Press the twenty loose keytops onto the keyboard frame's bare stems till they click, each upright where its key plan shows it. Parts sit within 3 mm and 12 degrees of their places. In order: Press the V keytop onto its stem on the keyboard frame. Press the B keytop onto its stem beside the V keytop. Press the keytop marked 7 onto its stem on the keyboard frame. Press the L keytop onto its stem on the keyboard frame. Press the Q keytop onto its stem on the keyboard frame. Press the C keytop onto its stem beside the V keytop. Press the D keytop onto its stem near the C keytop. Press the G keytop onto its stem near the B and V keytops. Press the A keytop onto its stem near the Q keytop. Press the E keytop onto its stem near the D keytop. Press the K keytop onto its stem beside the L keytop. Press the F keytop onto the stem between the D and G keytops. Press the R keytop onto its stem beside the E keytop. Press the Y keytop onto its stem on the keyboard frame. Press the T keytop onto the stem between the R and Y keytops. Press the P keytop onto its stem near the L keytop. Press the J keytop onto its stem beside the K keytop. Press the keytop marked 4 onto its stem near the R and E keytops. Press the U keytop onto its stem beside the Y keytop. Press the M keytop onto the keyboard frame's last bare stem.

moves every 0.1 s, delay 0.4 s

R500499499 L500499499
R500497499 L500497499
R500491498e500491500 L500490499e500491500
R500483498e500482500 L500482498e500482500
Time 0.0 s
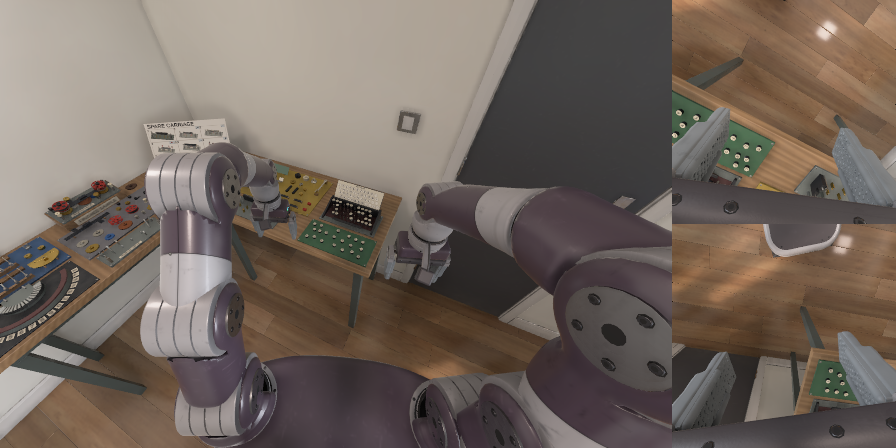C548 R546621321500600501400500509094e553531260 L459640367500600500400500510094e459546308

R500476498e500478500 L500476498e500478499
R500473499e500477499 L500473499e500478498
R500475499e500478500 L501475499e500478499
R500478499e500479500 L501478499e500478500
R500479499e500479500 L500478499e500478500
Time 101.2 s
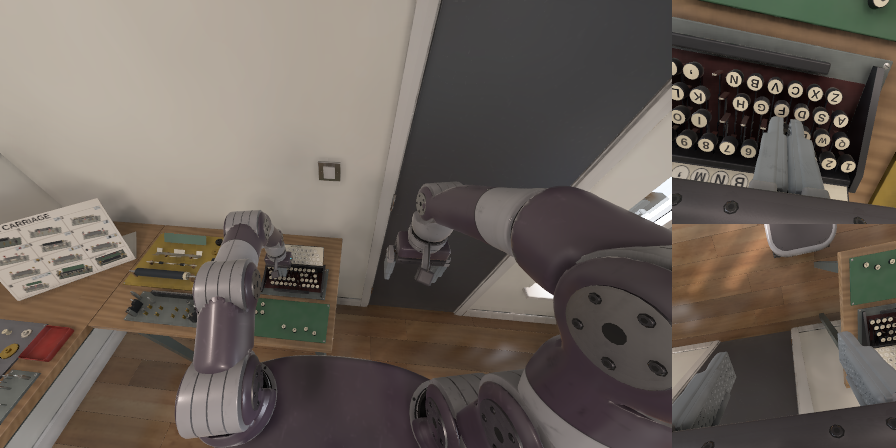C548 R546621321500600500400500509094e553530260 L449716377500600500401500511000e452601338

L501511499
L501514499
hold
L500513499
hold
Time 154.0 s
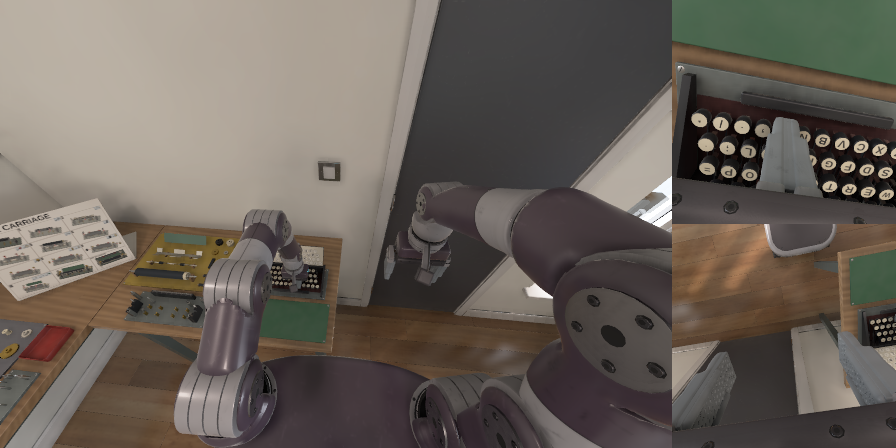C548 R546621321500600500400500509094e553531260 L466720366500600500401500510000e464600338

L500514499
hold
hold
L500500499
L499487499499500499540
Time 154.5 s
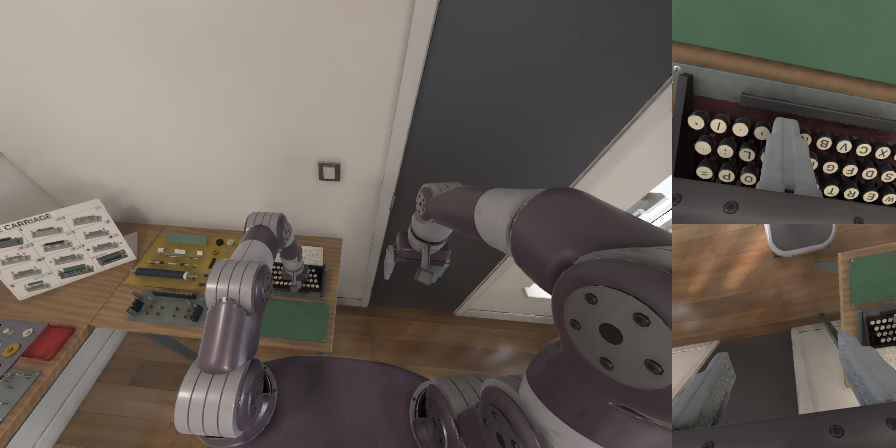C547 R546621322500600501400500509094e552531262 L465722368500600501401500510000e463602340

L497476503500502500540
L494470505500503500540
L491461507500505500540
L488453511500507500540
L486450513500507500514
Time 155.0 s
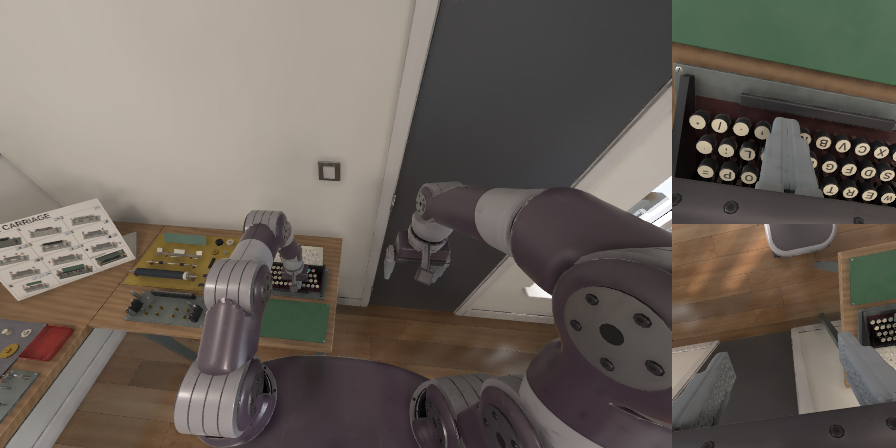C548 R546621321500600500400500509094e553531259 L465718366500600500401500510027e463596337

L486451513499507500500
L489459510499506500500
L492470508500504500500
L496484503500502500500
hold
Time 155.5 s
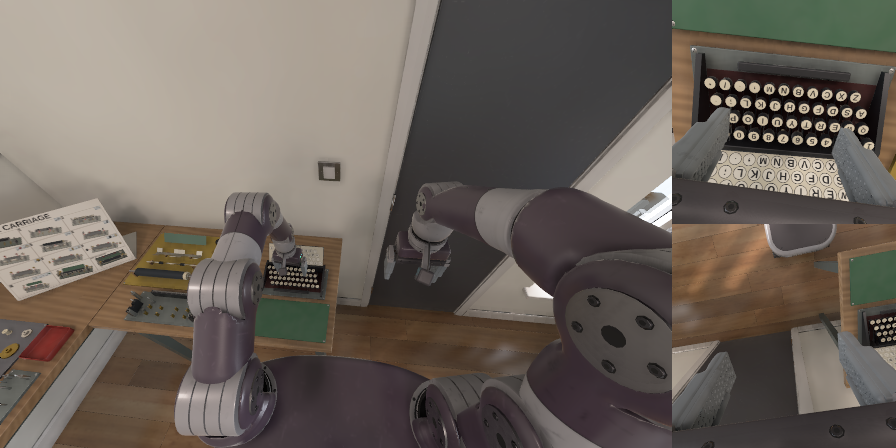C548 R546621321500600500400500509094e553531260 L459695373500600501402500521094e458579333

L500499500
hold
hold
hold
hold
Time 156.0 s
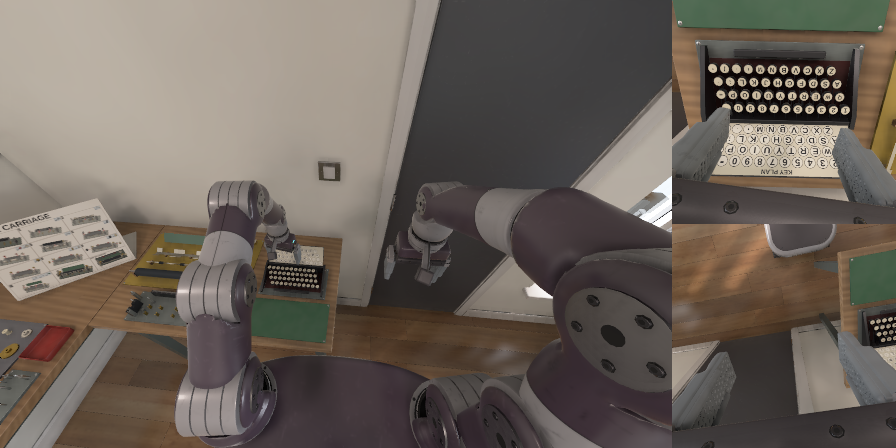C548 R546621321500600500400500509094e553531260 L456685375501600500404500527094e457574331

hold
L500499499
hold
hold
hold
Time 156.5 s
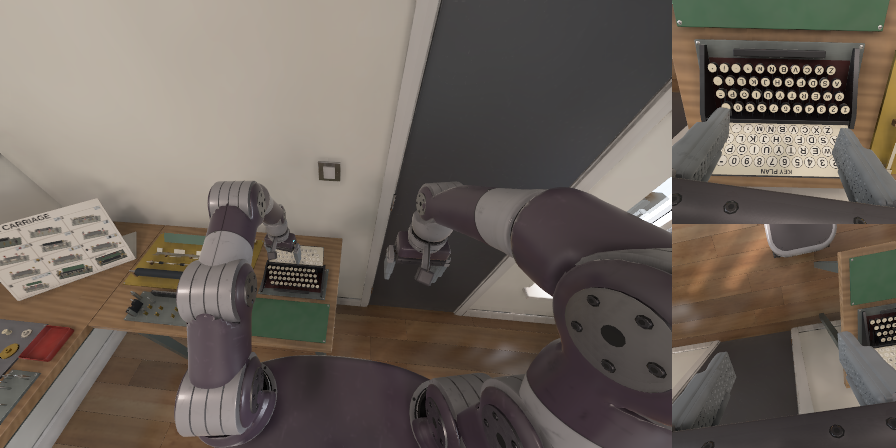C548 R546621321500600500400500509094e553531260 L456685376500600500404500527094e457574331

hold
hold
hold
hold
hold
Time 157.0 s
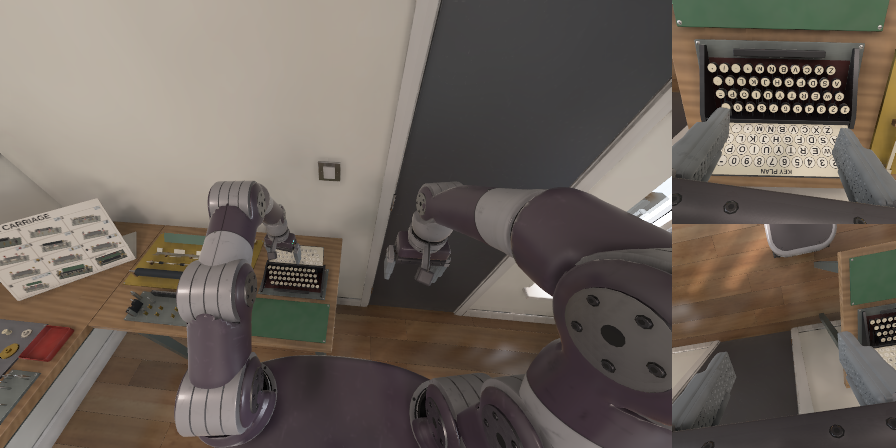C548 R546621321500600500400500509094e553531260 L456685376500600500404500527094e457574331

done
